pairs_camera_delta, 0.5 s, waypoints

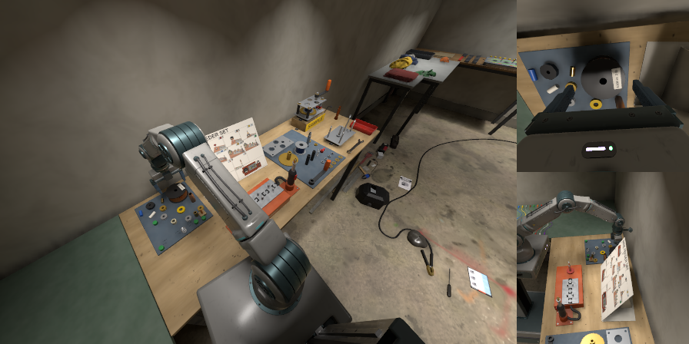R -427 63 853, 0 68 73, 73 -50 47, 110. Base. Camera 765, 0 -68 -73

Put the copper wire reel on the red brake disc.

position x=+2 y=+41 z=+41 | base forward=+0 left=+0 turn_left=+0.0
